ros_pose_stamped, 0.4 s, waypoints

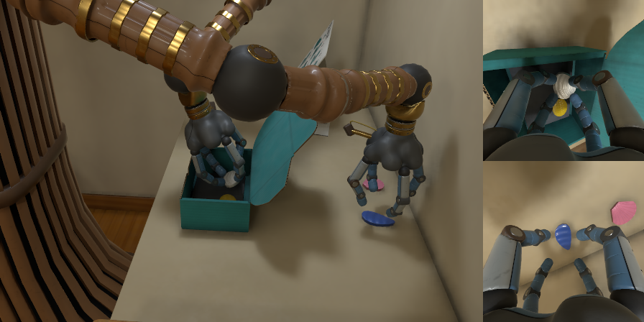R 815 -83 72, 0 0 -100, 98 20 0, 76, tips 0 -48 179, 48 0 179, 0 48 179, -47 0 179. L 449 12 56, 39 0 -92, 65 71 28, 37, tips 0 27 177, 32 0 179, 1 -29 178, -31 1 178. Base. Camera 505 -939 689, -2 85 -53, 100 5 3
right_pose: {position: {x: 0.8154, y: -0.0828, z: 0.0722}, orientation: {x: 0.631, y: 0.776, z: 0.001, w: 0.002}}
right_gripper: {position: 0.0758}
right_thumb: {thumb_x: 0.0000, thumb_y: -0.0476, thumb_z: 0.1791}
right_index: {index_x: 0.0478, index_y: -0.0004, index_z: 0.1787}
right_middle: {middle_x: 0.0002, middle_y: 0.0478, middle_z: 0.1788}
right_ring: {ring_x: -0.0473, ring_y: -0.0001, ring_z: 0.1788}
left_pose: {position: {x: 0.4491, y: 0.0118, z: 0.0556}, orientation: {x: 0.375, y: 0.906, z: 0.078, w: 0.182}}
left_gripper: {position: 0.0371}
left_thumb: {thumb_x: 0.0000, thumb_y: 0.0274, thumb_z: 0.1770}
left_index: {index_x: 0.0321, index_y: 0.0003, index_z: 0.1785}
left_middle: {middle_x: 0.0007, middle_y: -0.0293, middle_z: 0.1776}
left_ring: {ring_x: -0.0314, ring_y: 0.0007, ring_z: 0.1783}
base: {forward: 0.0000, left: 0.0000, turn_left: 0.000}

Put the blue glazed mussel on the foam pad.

right_pose: {position: {x: 0.8154, y: -0.0832, z: 0.0723}, orientation: {x: 0.631, y: 0.776, z: 0.001, w: 0.002}}
right_gripper: {position: 0.0760}
right_thumb: {thumb_x: 0.0000, thumb_y: -0.0475, thumb_z: 0.1790}
right_index: {index_x: 0.0479, index_y: -0.0004, index_z: 0.1787}
right_middle: {middle_x: 0.0002, middle_y: 0.0479, middle_z: 0.1787}
right_ring: {ring_x: -0.0466, ring_y: -0.0001, ring_z: 0.1786}
left_pose: {position: {x: 0.4491, y: 0.0118, z: 0.0476}, orientation: {x: 0.374, y: 0.906, z: 0.077, w: 0.183}}
left_gripper: {position: 0.0225}
left_thumb: {thumb_x: 0.0000, thumb_y: 0.0215, thumb_z: 0.1741}
left_index: {index_x: 0.0183, index_y: 0.0001, index_z: 0.1725}
left_middle: {middle_x: -0.0003, middle_y: -0.0192, middle_z: 0.1732}
left_ring: {ring_x: -0.0180, ring_y: 0.0000, ring_z: 0.1722}
base: {forward: 0.0000, left: -0.0001, turn_left: 0.000}
